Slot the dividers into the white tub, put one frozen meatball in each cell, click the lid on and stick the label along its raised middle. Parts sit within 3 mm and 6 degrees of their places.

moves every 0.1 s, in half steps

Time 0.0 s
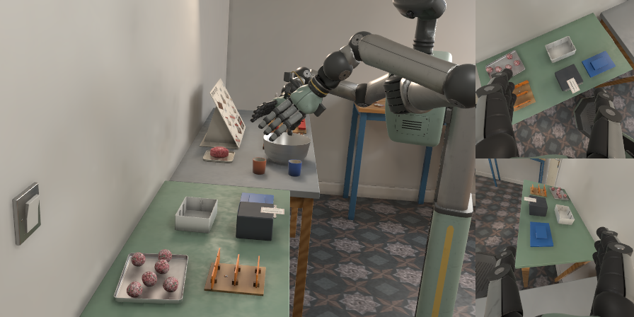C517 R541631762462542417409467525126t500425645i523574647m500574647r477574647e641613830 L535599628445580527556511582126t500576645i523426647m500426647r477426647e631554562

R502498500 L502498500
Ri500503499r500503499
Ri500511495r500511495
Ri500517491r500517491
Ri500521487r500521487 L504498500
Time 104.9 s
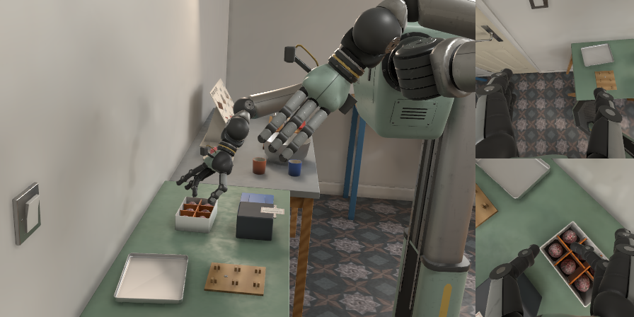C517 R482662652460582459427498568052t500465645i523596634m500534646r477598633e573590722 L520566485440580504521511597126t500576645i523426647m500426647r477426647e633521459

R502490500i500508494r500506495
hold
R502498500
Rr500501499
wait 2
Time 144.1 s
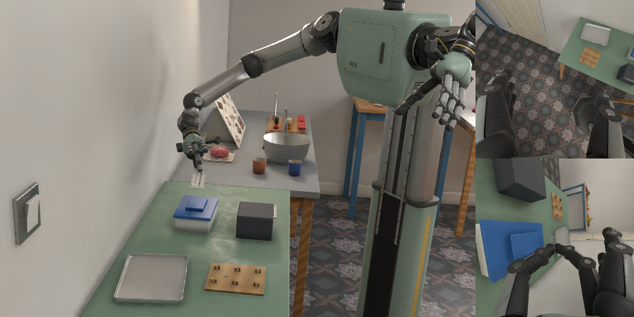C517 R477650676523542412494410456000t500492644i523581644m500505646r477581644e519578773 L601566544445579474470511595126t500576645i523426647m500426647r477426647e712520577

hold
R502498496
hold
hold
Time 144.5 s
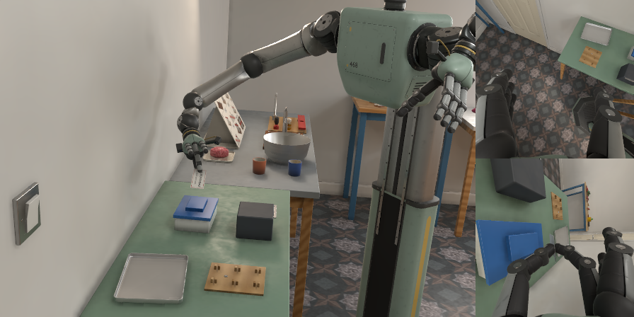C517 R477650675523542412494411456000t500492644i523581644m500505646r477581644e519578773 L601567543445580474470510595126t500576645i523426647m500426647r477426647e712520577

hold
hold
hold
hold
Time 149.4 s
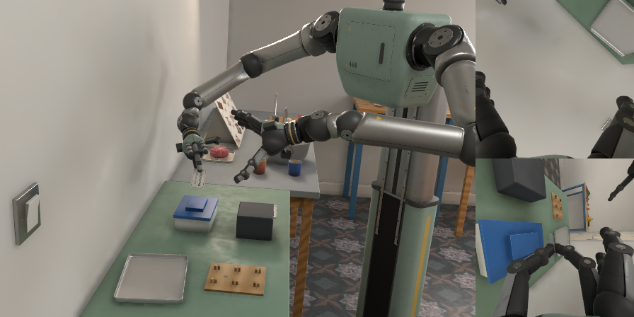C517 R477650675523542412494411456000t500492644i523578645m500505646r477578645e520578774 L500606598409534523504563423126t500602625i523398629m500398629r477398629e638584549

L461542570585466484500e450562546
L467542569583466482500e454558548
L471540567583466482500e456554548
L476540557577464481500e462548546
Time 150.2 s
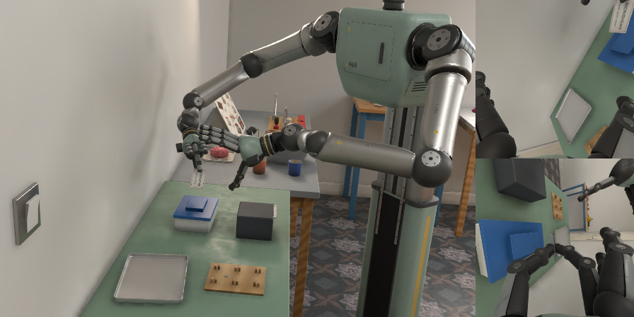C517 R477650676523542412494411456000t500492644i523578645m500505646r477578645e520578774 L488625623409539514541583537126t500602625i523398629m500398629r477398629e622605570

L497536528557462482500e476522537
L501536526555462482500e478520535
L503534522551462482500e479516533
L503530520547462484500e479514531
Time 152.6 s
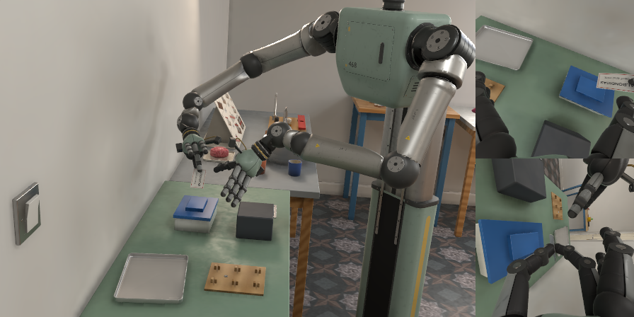C517 R477650676523542412494411456000t500492644i523578645m500505646r477578645e520578774 L493648637427568490479492597126t500602625i523398629m500398629r477398629e610614591

L506496498502500500500
hold
hold
L502498500
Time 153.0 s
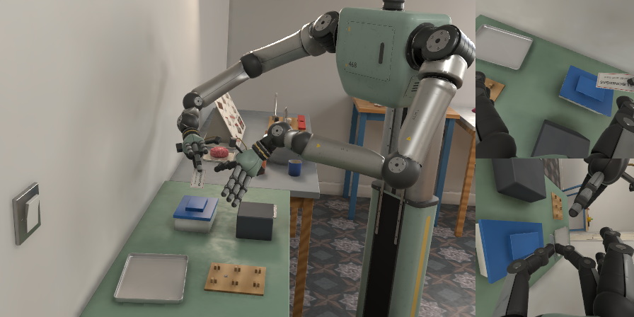C517 R477650676523542412494411456000t500492644i523578645m500505646r477578645e520578774 L493647637427568490479491597126t500602625i523398629m500398629r477398629e611615591

R502500498m500480489 L502502500
R503508488 L502514500
R501520478 L502528498
R499532474498500502500 L502540498e496498500
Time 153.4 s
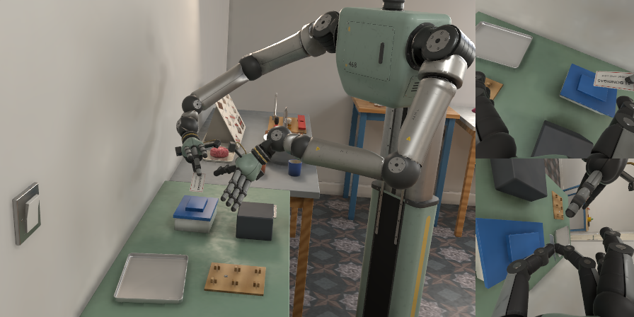C517 R476653673523541412494410456000t500492644i523578645m500504646r477578645e519580771 L493652637427568490479491597126t500602625i523398629m500398629r477398629e611615592

R501540478 L502546500
R503534488 L502544498
R502522496 L504544500
R504510500 L504534500
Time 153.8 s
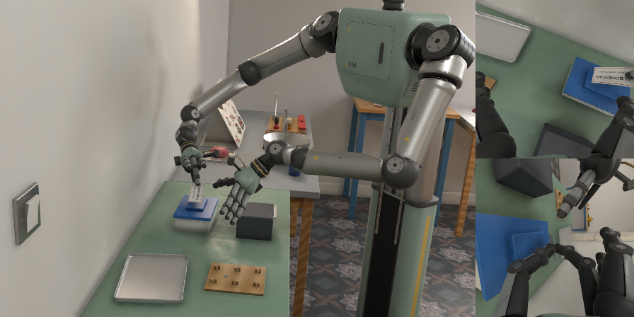C517 R476660670523541412494410457000t500492644i523578645m500504646r477578645e518584765 L493662637427568490479491597126t500602625i523398629m500398629r477398629e611615592

R504504500 L504524500
L502512500
L502508500
hold
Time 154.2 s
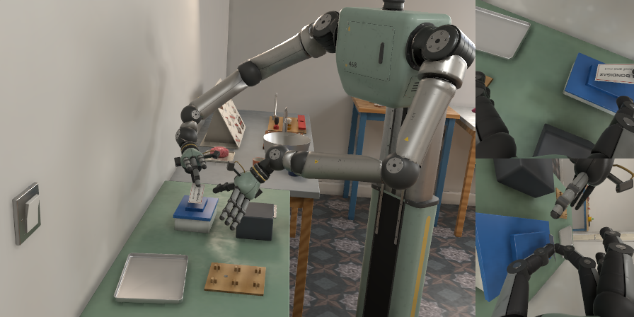C517 R476661670523541412494410457000t500492644i523578645m500504646r477578645e518584765 L493665637427568490479491597126t500602625i523398629m500398629r477398629e611616593

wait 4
L502498498
hold
R504498498 L502498498
hold
hold
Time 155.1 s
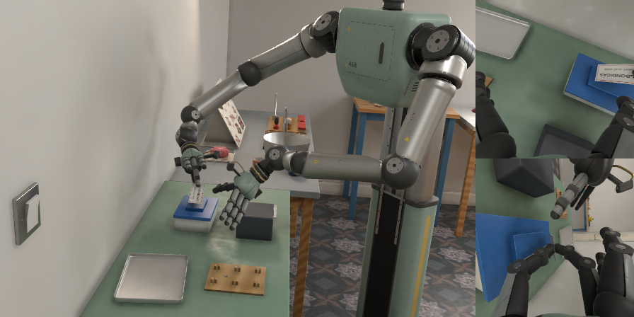C517 R476661670523541412494410457000t500492644i523578645m500504646r477578645e518584765 L493665637427568490479491597126t500602625i523398629m500398629r477398629e611616593

hold
R504506500498502500500
R504516500
R504518500500502498500
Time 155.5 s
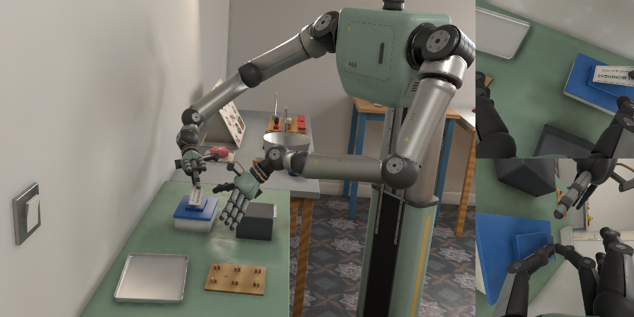C517 R476663670522540411494410458000t500492644i523578645m500504646r477578645e518586764 L493665637427568490479491597126t500602625i523398629m500398629r477398629e611616593

R502514502
R504512504
R504510506
R504510506
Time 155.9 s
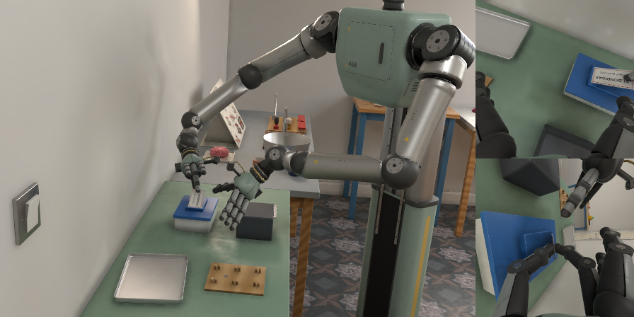C517 R476666671522540411493410457000t500492644i523578645m500504646r477578645e518587763 L493665637427568490479491597126t500602625i523398629m500398629r477398629e611616593

R504510504
R504508504
R504506502
hold
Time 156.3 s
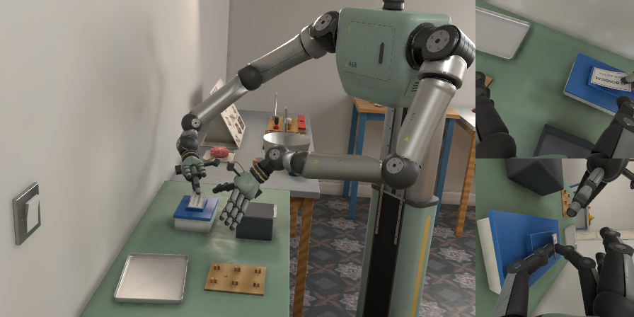C517 R477668672522540411493410457000t500492644i523578645m500504646r477578645e518588762 L493665637427568490479491597126t500602625i523398629m500398629r477398629e611616593

hold
hold
hold
hold
R502498502 L484506495e482494505
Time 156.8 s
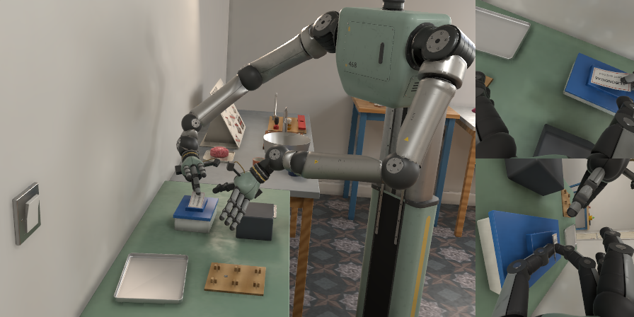C517 R477668672522540411493410457000t500492644i523578645m500504646r477578645e518588762 L492665637427568490479491597126t500602625i523398629m500398629r477398629e611616593

R502498502500502502500 L464514492
L448524490498498500500
L440528491
L452524492500498502500
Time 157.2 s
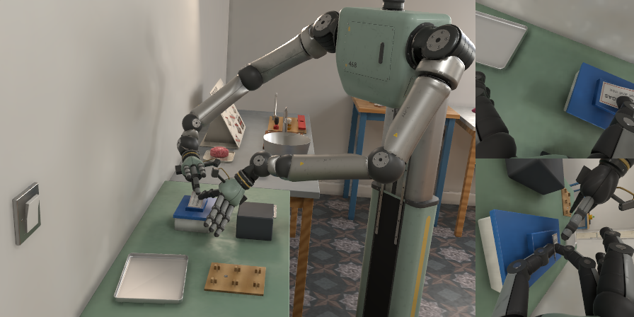C517 R476668672521540411493410457000t500492644i523578645m500504646r477578645e519588762 L480671635427568489478492597126t500602625i523398629m500398629r477398629e603614599

L472518493
L492514496
L502514498
L504518498
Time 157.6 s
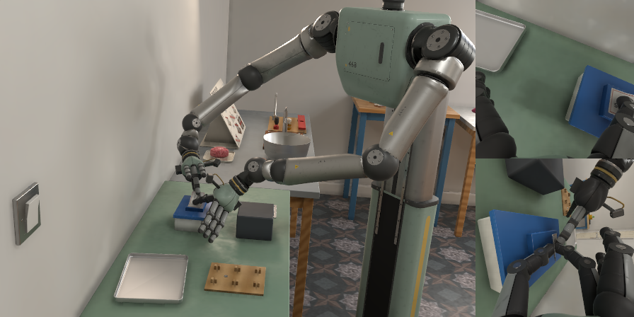C517 R476668672521541411493410457000t500492644i523578645m500504646r477578645e519588763 L478675634427567489478492597126t500602625i523398629m500398629r477398629e600614603

L504518498e492496506
L504522496e492496504
L506526494
R502494496 L508528494
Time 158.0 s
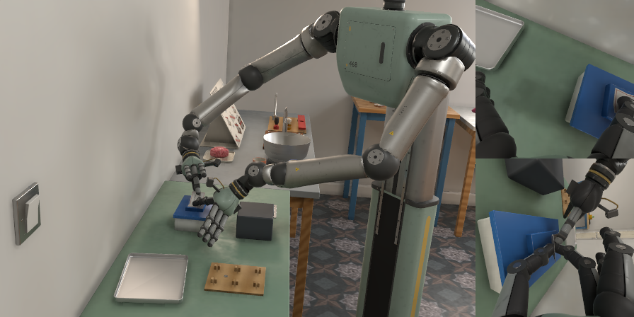C517 R477668672521540411493410457000t500492644i523578645m500504646r477578645e519588762 L478677634426566491478488597126t500603624i523398629m500398629r477398629e600614603

R500492492 L508526494
R500494492 L508524494t500499501
R500496494
hold
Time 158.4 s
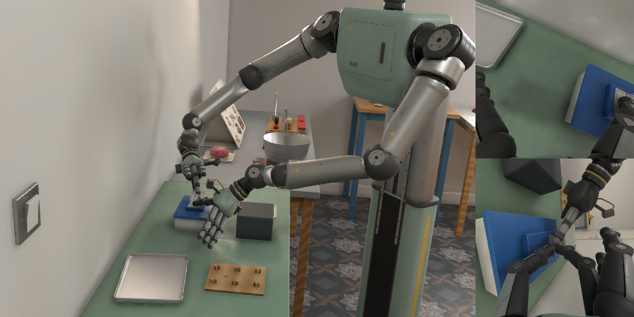C517 R476667671521540411493410457000t500492644i523578645m500504646r477578645e518588762 L478677634425566493478486596126t500604624i523398629m500398629r477398629e601614603

hold
Lt500498502
Lt500497502
Rt500507497m500485492
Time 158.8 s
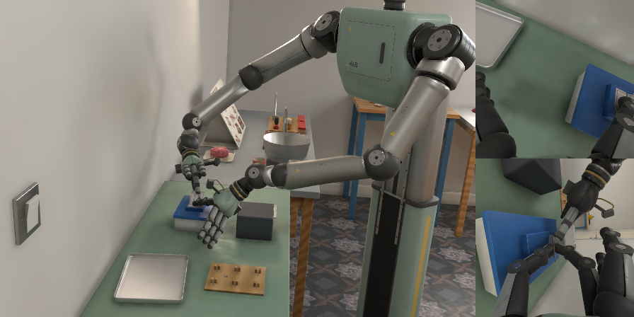C517 R476667671521540411493410457000t500492644i523578645m500504646r477578645e518588762 L477677634425566493478485596126t500604624i523398629m500398629r477398629e601614603

Rt500502499m500495498
R502500496t500499500m500501500
hold
Rt500499500m500501500
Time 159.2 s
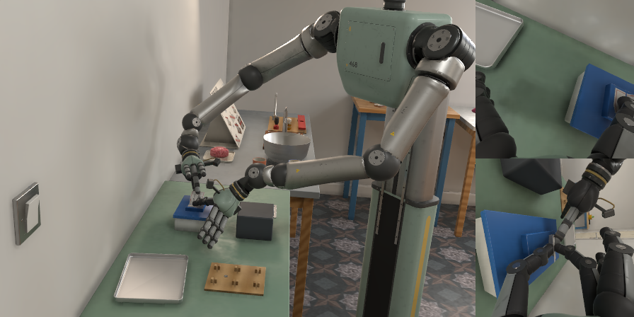C517 R476667671521540411493410457000t500491644i523578645m500506647r477578645e518588762 L477677634425566493478485596126t500603624i523398629m500398629r477398629e601614603

R502498498t500498500 Lt500497503
Rt500496500m500503500
R502498498506500498500t500491500i500508496m500509499r500508496
R502498498514500497500t500490501i500514492m500508500r500514492 Lt500496503
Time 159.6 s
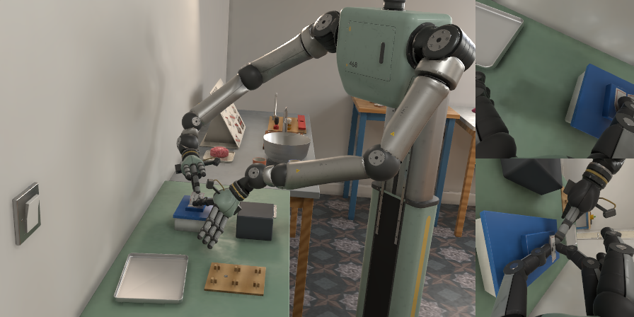C517 R476667671521543412492411455007t500486644i523582644m500511646r477582644e518587762 L477677634425566493478485596126t500604624i523398629m500398629r477398629e601614603

R502498498522500497500t500490501i500514492r500514492
R502498496530500497500t500492501i500513491r500513491
R500498496532500495500i500512491r500512491 Lt500495504
R500498496534500495500i500510493r500510493
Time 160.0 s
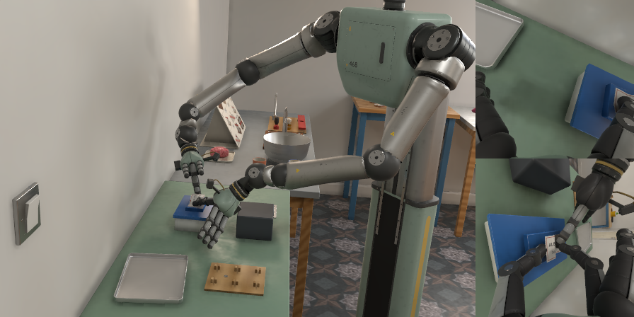C517 R476667670523560423489423437017t500479644i523598633m500515646r477598633e515583762 L477677634425566493478485596126t500603624i523398629m500398629r477398629e601614603

R502500496534500495500
R502500496534498495500t500498501i500503498
R502500494534498495500
R502500494532500497500t500499501r500502498
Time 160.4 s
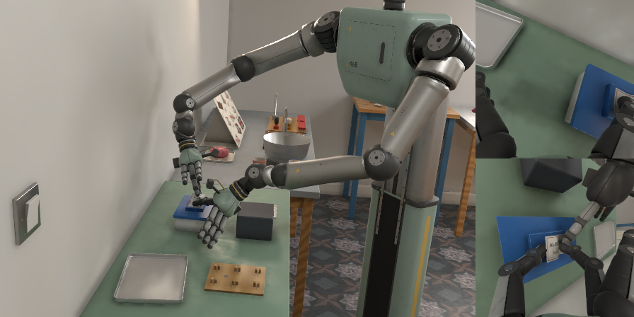C517 R476668670525575439488440421017t500480644i523602630m500515646r477601631e510579756 L477677634425566493478485596126t500603624i523398629m500398629r477398629e601614603

R502500496528500497500r500502498 Lt500495504
R502498500524500497500t500499501
R502498504516500499500 Lt500494504
R502500508t500500501
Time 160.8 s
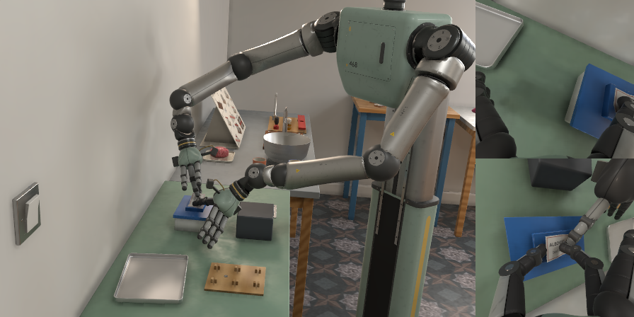C517 R476668671527584453487455412017t500480645i523602629m500515646r477601631e507577750 L477677634425566493478485596126t500603624i523398629m500398629r477398629e601614603

R504500510 L508520494486498493500
R503498516t500500501
R503498520
R503498522
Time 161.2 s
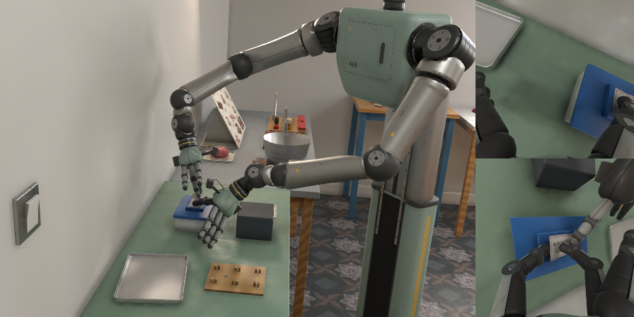C517 R477668673527584453487455412014t500483645i523602629m500515646r477601631e508577752 L477677634426567493478485596126t500603624i523398629m500398629r477398629e601614603

R503496516t500497500
R502498506500500500500 Lt500495504
Rt500501499
R500500498t500502499
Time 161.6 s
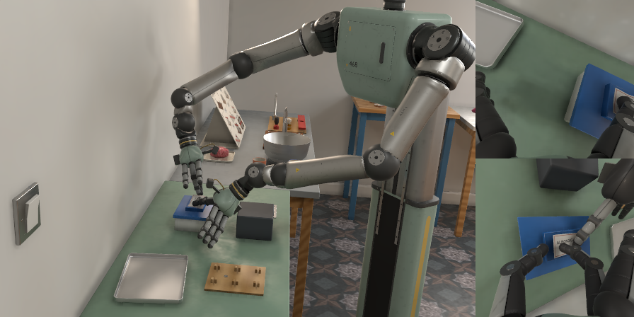C517 R477668675527584453487455412016t500481645i523602629m500515646r477601631e508576754 L478677635426566493478485596126t500603624i523398629m500398629r477398629e601614603

hold
R502498500t500502500
R502496502t500499500m500503500
R503482512t500495500m500506500 L506512496
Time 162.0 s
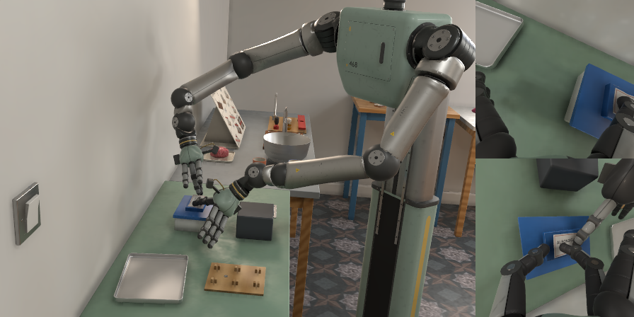C517 R477668676527584453487455412015t500482645i523602629m500515646r477601631e508576754 L478677635426566493478485596126t500603624i523398629m500398629r477398629e601614603

R505466524t500491500m500509500 L506506500
R506450536t500489500m500511500 L508506510
R508440544t500488500m500512500 L509508520
R508436546t500488500m500512500 L509510528490500498500t500496504
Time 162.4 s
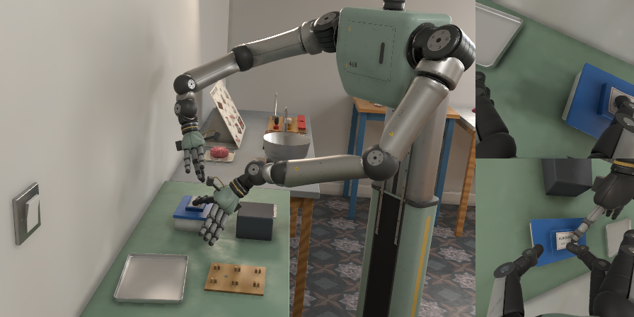C517 R478656684526584453487455412040t500471645i523602629m500528647r477601631e510571764 L478676636426567491477487596126t500600626i523398629m500398629r477398629e600614604

R510440546t500487500m500512500 L509512532
R507454534t500487500m500512500 L511512534
R505470522t500487500m500512500 L511514532t500499502
R501480512t500487500m500512500 L511514534t500501500
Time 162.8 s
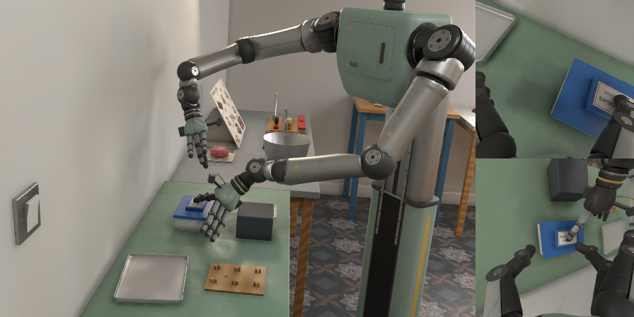C517 R479647691527584453487455412068t500457645i523602629m500542647r477601631e513565772 L479676642426567491477487596126t500600628i523398629m500398629r477398629e600615607

R502490508t500487500m500512500 L509514530e481494517
R502496502m500509500 L511512530t500501499
L511512526
L509512522t500501499
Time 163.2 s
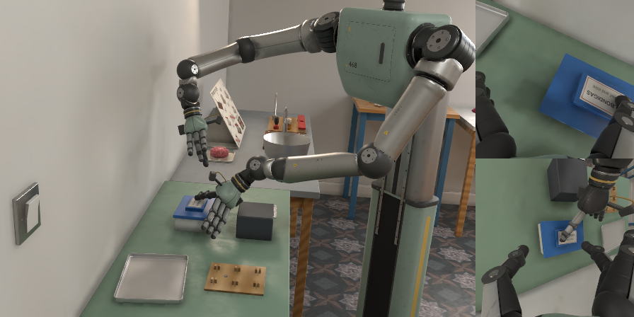C517 R479647691527584453487455412087t500447645i523602629m500552647r477601631e513565773 L479676647426567491476487596126t500601626i523398629m500398629r477398629e599615609

L509512514t500501499
hold
L508510506t500501499
hold
hold
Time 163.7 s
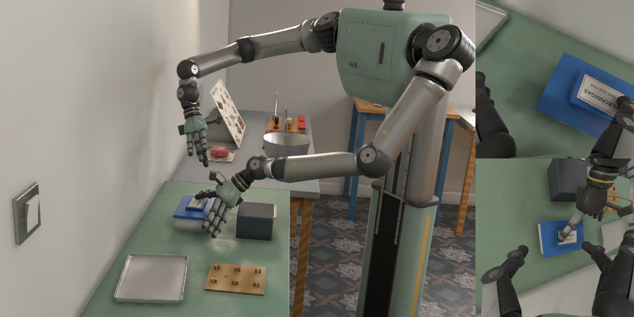C517 R479647691527584453487455412089t500446645i523602629m500552647r477601631e513565773 L479677648426567491476487596126t500602625i523398629m500398629r477398629e598615610

L508494506
L508476504
L512456493
L521438481e512496460
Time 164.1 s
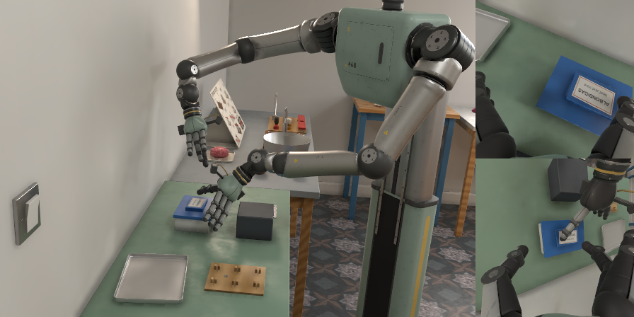C517 R479647692527584453487455412089t500446645i523602629m500552647r477601631e513565773 L481670648427568489477491597126t500603625i523398629m500398629r477398629e599615608

L535428467e524498445
Re494494494 L544424460e534498443
L544430460e536500452
L537442468e530500463
